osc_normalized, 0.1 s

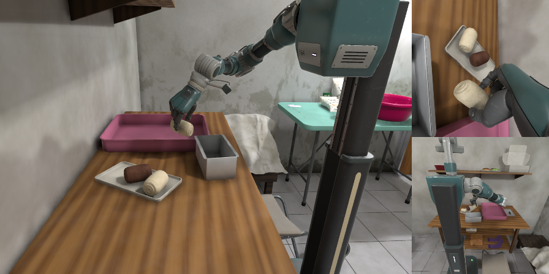R 459 -148 158, 18 -35 -92, 64 75 -17, 23, tips 16 21 124, 16 72 125, 6 45 63, -10 43 56, -22 41 51. Base. Camera 474 762 476, -11 -92 -37, -99 10 3

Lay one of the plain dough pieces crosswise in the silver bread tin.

[-0.069, -0.020, -0.006, -0.013, 0.011, 0.111, 0.84, 0.000, 0.000, 0.000, 0.000, 0.000, 0.000, 0.000, 0.000, 0.000, 0.000, 0.000, 0.000, 0.000, 0.000, 0.000, 0.000, 0.000, 0.000]
